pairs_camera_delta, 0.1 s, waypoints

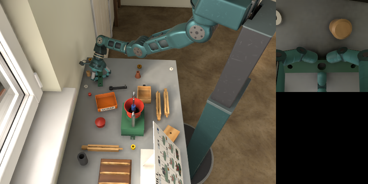R -247 -91 1407, -10 62 77, 41 -68 61, 30, tips 0 -18 135, 16 9 135, -29 17 136. Base. Camera 1042, 3 -63 -78

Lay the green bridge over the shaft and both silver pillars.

position x=+1 y=-16 z=-19 rotation rx=+0.0 ry=+0.5 rz=+0.6 grip=-15 thumb thumb_x=+0 thumb_y=+4 thumb_z=-2 index index_x=-7 index_y=-4 index_z=-4 middle middle_x=+10 middle_y=-6 middle_z=-4 | base forward=+0 left=+0 turn_left=+0.0
